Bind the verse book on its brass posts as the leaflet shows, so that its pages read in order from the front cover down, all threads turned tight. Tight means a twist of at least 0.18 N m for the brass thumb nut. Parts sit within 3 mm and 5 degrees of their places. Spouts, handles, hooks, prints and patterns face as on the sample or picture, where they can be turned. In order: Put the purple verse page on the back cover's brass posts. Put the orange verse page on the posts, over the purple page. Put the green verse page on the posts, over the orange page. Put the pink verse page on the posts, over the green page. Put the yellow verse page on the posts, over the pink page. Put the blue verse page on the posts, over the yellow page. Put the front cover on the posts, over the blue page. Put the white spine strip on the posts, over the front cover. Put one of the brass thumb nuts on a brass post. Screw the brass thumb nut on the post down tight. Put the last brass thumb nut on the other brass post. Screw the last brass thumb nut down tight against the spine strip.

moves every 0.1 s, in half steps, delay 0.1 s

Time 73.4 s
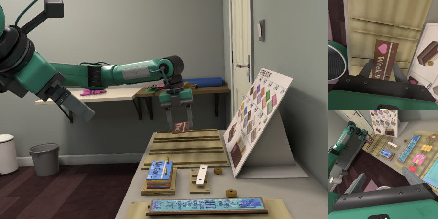C510 R460520393533560572564542436110e389552312 L509569524518598503598483489058e422522581

L471492396497500474500
L471494396495500482500
L471498396492500492500
L471500396492500500500
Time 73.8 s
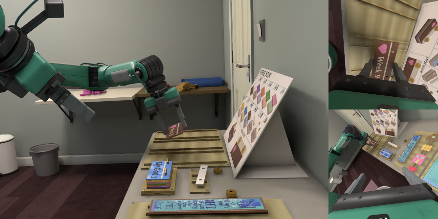C510 R460520392533560572564542435110e389552312 L503567502534594500593466491058e426526576

L472504399493500509500e569522424
L470506398495500517500
L471508396497500526500
L470512398500500531500
